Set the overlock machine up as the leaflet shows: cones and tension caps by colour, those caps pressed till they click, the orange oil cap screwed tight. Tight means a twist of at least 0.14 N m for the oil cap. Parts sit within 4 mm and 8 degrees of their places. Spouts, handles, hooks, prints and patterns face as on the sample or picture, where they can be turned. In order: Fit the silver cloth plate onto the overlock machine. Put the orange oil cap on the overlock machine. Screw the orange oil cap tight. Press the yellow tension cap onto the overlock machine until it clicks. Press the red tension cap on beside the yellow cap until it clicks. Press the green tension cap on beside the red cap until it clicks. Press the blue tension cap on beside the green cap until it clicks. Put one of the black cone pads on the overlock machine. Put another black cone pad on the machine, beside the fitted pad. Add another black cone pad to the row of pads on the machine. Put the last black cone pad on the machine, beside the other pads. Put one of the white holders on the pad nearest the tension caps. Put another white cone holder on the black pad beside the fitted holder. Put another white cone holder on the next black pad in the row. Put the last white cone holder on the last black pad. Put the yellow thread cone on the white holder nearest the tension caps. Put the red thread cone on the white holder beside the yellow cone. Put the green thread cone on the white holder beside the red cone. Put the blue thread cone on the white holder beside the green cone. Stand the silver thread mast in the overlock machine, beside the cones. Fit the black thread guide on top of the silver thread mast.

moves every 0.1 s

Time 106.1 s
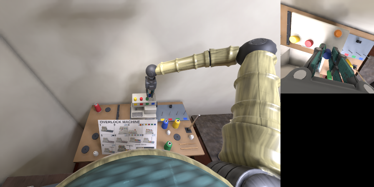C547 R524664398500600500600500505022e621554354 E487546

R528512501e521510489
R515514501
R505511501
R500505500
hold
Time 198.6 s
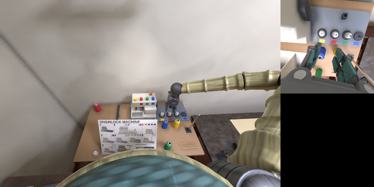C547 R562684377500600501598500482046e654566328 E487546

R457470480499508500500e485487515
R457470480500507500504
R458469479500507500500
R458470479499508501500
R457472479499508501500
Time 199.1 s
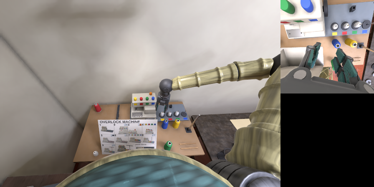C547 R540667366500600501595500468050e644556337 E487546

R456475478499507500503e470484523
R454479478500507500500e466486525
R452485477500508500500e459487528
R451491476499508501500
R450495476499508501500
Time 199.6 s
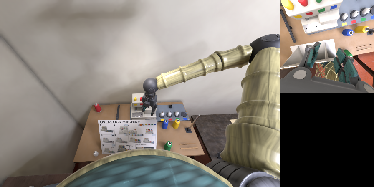C547 R514657353501600500589500454053e623549351 E487546

R451497476500507501500
R450499475500507501500e446495525
R450500476500507500500e445500524
R450500476500508500500
R450500476500508501500
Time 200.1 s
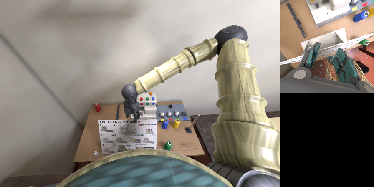C547 R487656339501600501581500442053e591545365 E487546

R451501475499507501500
R451501475499507501500
R450501476500507501500e442504509
R450502476500508501500e442507506
R451505476500508501500e442508503
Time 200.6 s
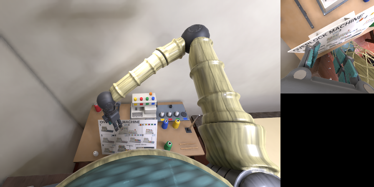C547 R460657326501600500572500430053e558546371 E487546

R452510476500508501500e442511501
R453516477500508501500e443515499
R456524479500507501500e445521497
R460531481500507501500
R465537484500508501500
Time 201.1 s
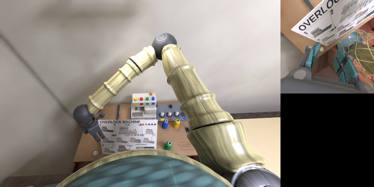C547 R435667313501600500561500421053e526555369 E487546

R469542486500508501500
R474547488500508501500
R479550490500508500500
R483551492500507500500e475539494
R485552494501507501500e479541494
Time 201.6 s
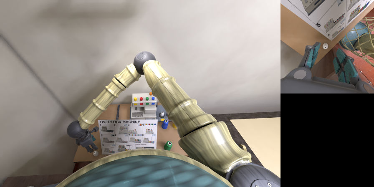C547 R421693306501600499548499412053e506575366 E487546

R488550496501507501500e483539493
R490546496500506501500
R493537497500504501500
R497527499501502501500
R499515500
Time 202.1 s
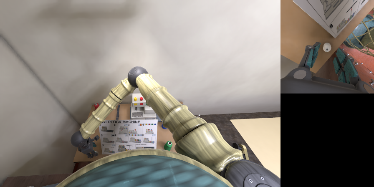C547 R416715304500600500540500408053e499592362 E487546

R500506501
R501502500500500500500
hold
hold
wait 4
R501500501
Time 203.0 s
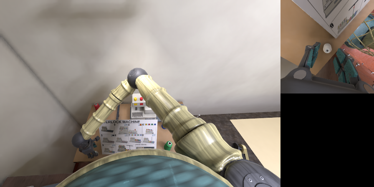C547 R416717304500600500539500408053e499593362 E487546

hold
hold
hold
R500507499
R500514499
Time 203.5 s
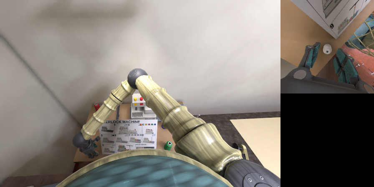C547 R416719304500600500540500408053e499593362 E487546

R500518499
R500520501
R500519500
R500516500
R500509500
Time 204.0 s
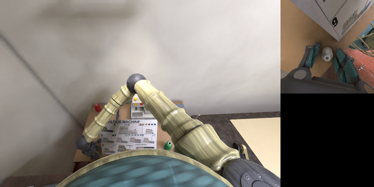C547 R416728304500600500539500408053e497600360 E487546

R500504500
hold
hold
R500500500500500500466
hold
hold
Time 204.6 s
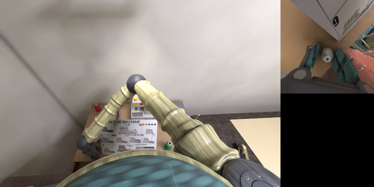C547 R416729304500600500540500408041e497601360 E487546

hold
hold
hold
R500498499
R500489499
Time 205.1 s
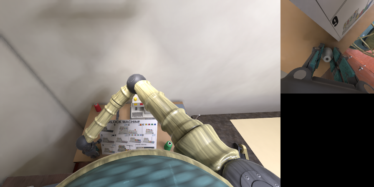C547 R416728304500600500539500408029e497601360 E487546

R501479500500499500500
R504467502500497500500
R507457504500495500500
R510450504500494499500
R512448504500493499500e517462510
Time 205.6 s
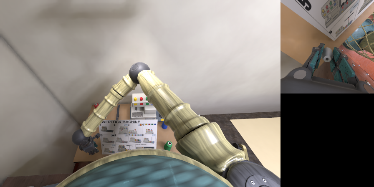C547 R420706306500600501547501412029e501586363 E487546

R514448506500493499500
R516448507499493499500
R520449509499492500500
R524452511500492500500
R529455513500493499500
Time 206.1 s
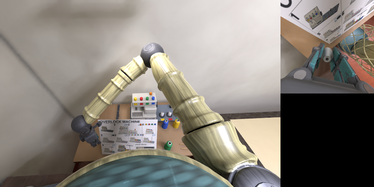C547 R431678310499600501559501419029e516563368 E487546

R532458514499493499500
R536462516499493499500
R539466518500493499500e550476504
R542471520500492499500
R545477521500492499500
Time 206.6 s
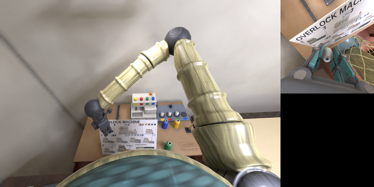C547 R452660320499600500570500428029e543548371 E487546

R548482522500493499500
R549487522500493499500
R549492522500493499500
R551496523500493499500e563498491
R550498523500493499500e563502489
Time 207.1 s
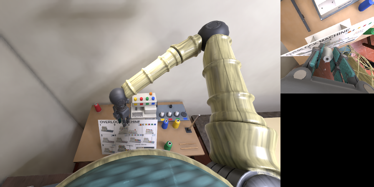C547 R479655332500600500579500439029e577542368 E487546

R551500523500493499500
R550500523500493499500
R549500522500493499500
R550500522500493499500
R551501523500493500500e558509472
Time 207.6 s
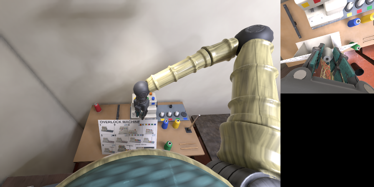C547 R507655345500600500587500450029e611543357 E487546

R550503523500493500500e555513471
R550504523501493499500e552510469
R549507522501493499500e548512468
R548512522500493499500e542516470
R547517522500493499500e539517471
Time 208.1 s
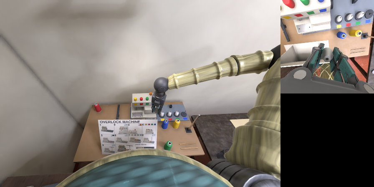C547 R534659357499600499593500462029e640551340 E487546

R546520522501493499500e533518473
R545523521501493499500
R545524520500493499500
R545525520500493499500
R544525521501493499500
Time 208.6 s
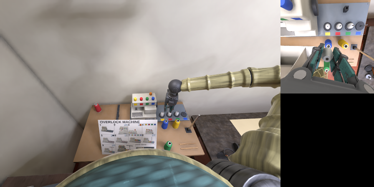C547 R559672369500600499597500476029e656561325 E487546

R544525521501493500500
R544525520500493500500e518517479
R544525519500493499500
R544525519501493499500
R543524520501493499500
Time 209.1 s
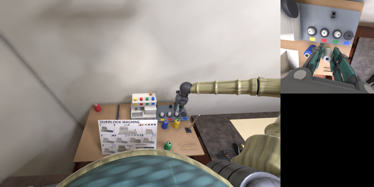C547 R583687380500600500599500489029e664569315 E487546

R543525520501493500500
R543526520501493500500
R542526519500493499500
R540523518500493499500
R536521517501494499500e501507499
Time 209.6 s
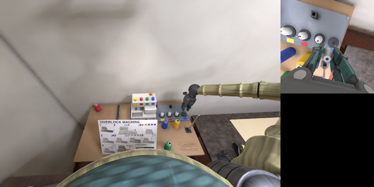C547 R606701390500600499600500503029e666573312 E487546

R525518511501496500500e499506502
R514516505e498505504
R505510503
R500505501
hold
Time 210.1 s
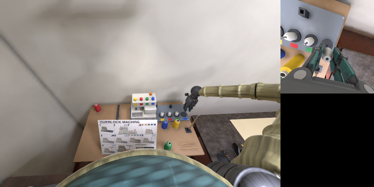C547 R612707393500600500600500505029e665575314 E487546

hold
hold
hold
hold
hold
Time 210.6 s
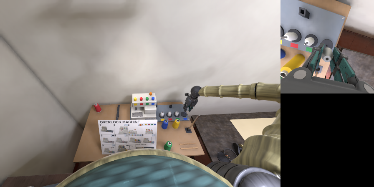C547 R612707393500600500600500505029e665575314 E487546

R499499499
hold
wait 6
R499499499
hold
R499500500
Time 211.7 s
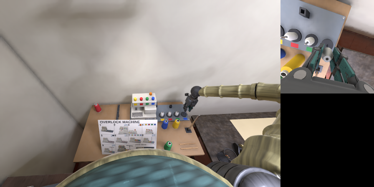C547 R612707393500600500600500505029e665575314 E487546

R498501501
R498503501
R499505500
R500507500
R500509500
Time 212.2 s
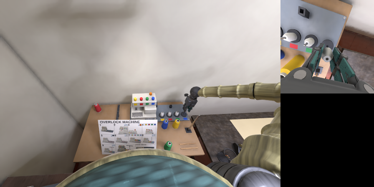C547 R612709393500600500600500505029e664575316 E487546

R500515500
R499521500
R499525499
R500525499
R499519499
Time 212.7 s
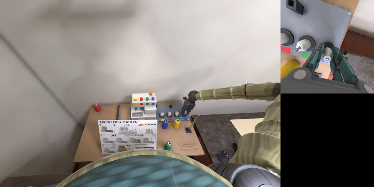C547 R612721393500600500600500505029e659578323 E487546

R499511500501500499513
R499504500
R499501499500500500500
hold
R500499500
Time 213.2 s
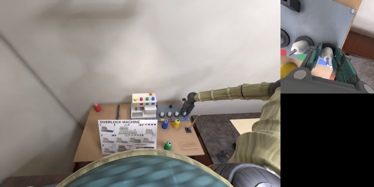C547 R612724393500600500600500505042e658579325 E487546

hold
hold
hold
R499488499
R499476499500500500504
R497465496
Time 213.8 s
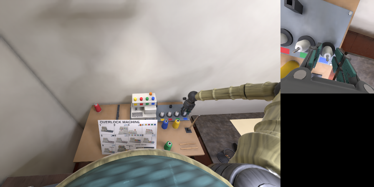C547 R612719393500600500600500505042e660577322 E487546

R492458491500500500512
R486454485e519494470
R481455480499500500512e518497470
R476461474
R471469469500499500504
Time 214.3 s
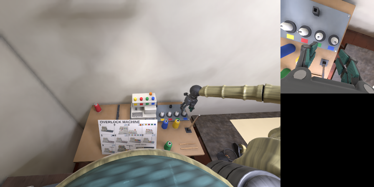C547 R604696384500600500600500505066e669574307 E487546

R467483464
R465496461499500500500
R466507463
R470513468
R479516478
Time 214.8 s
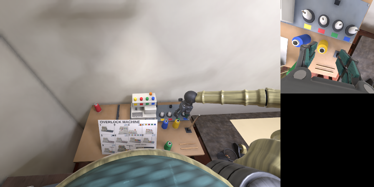C547 R586695365500600500600500505068e670574306 E487546

R489516488
R495511495
R498505498
hold
hold
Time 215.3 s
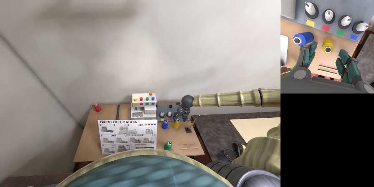C547 R583700362500600500600500506068e668574309 E487546

R500500500
hold
hold
hold
R500507501
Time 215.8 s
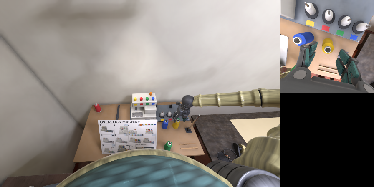C547 R583700362500600500600500506068e668574309 E487546

R501515502e495503509
R500522502e492506513
R500525501
R500524500
R500520500
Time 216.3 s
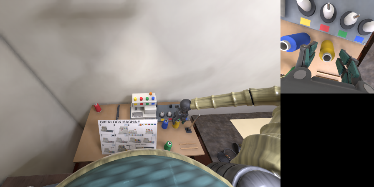C547 R584712362500600500600500506068e663576316 E487546

R499512500
R499505499
hold
R500500500
R499499500500500500464
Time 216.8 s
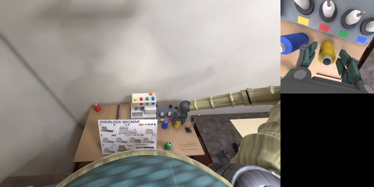C547 R584715363500600500600500506068e662577319 E487546

hold
hold
hold
hold
hold
R500498500
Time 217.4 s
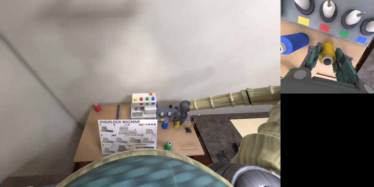C547 R584715362500600500600500506043e662577319 E487546

R499491500
R498482501
R494472504
R489465509
R485460514e500489499
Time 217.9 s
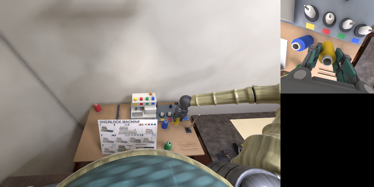C547 R581701366500600500600500506043e664573315 E487546

R481459518e496487505
R476464522e487484517
R471472527e481484526
R467485531
R466498533
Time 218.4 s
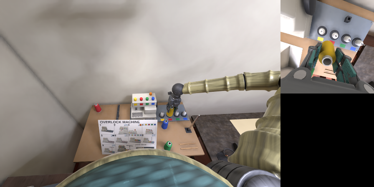C547 R566688380500600499600500506043e656566326 E487546

R468506531
R472510526
R482512516
R491513508
R497508503
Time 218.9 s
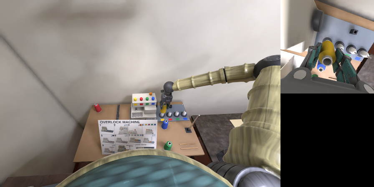C547 R556694390500600499600500506043e641565342 E487546

R500504500
hold
hold
hold
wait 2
R500508499
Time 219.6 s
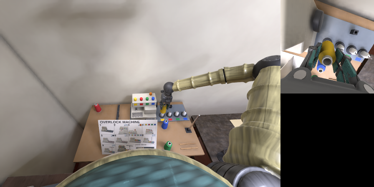C547 R556695390500600500600500506043e640566342 E487546

R500516500
R499519500
R499518500e497510504
R500514499
R500511499
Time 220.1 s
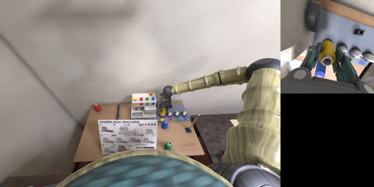C547 R556704390500600500600500506043e638570345 E487546

R499514500
R499517500
R500513500
R500506500501500500512
hold
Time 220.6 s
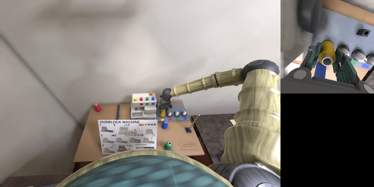C547 R556710390500600500600500506049e635573347 E487546

hold
hold
hold
hold
R500489499
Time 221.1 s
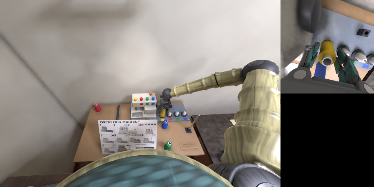C547 R556710390500600500600500506055e635573347 E487546

R499477499
R498465499
R498457499e511483488
R494451500e512482487
R491447501
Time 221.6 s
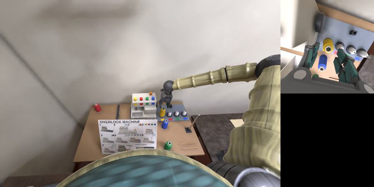C547 R554688390500600501600500506055e641565341 E487546

R488447501
R485448501499500499503
R477453502
R467461503
R456477504
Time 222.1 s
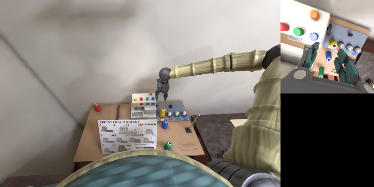C547 R541663392500600501600500505058e638553341 E487546

R448490506499500500504e461492529
R445498506
R444500506
R445501505
R445500505501500501504
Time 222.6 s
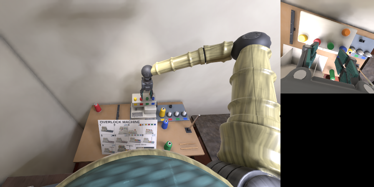C547 R512663395501600499600499505064e614549357 E487546

R445500505
R446500506
R446501505
R446500505500500500503
R446501506
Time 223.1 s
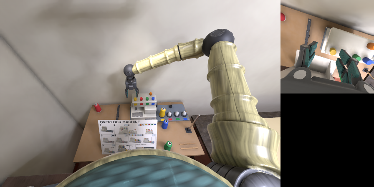C547 R482663398501600500600499505069e586549367 E487546

R445503505
R447508505
R449514505
R450518506
R450521506
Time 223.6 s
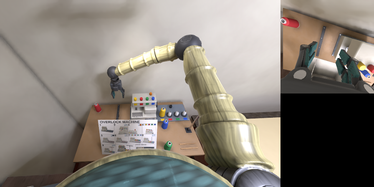C547 R453670401501600499600499505069e558556373 E487546

R451522505
R451522505
R450522505
R451522506
R451522506
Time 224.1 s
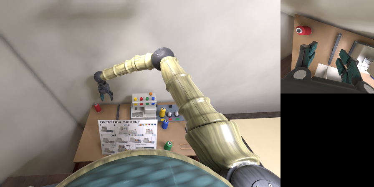C547 R425682404501600499600499505069e531570372 E487546

R451522506
R451522506
R452522506
R454521506
R460520505
